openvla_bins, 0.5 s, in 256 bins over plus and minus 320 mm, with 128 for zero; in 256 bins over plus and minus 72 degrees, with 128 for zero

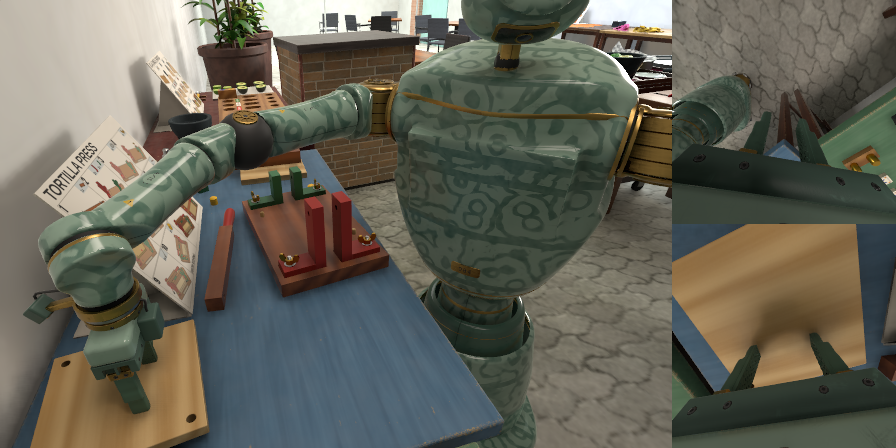R -262 210 526, 3 86 51, -27 -48 83, 70. L 352 166 367, 3 86 51, -65 40 -64, 36. Base. Camera 483, -3 -86 -51

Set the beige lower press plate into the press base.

129 131 130 128 128 128 162 128 128 128 128 128 128 83 128 128 128
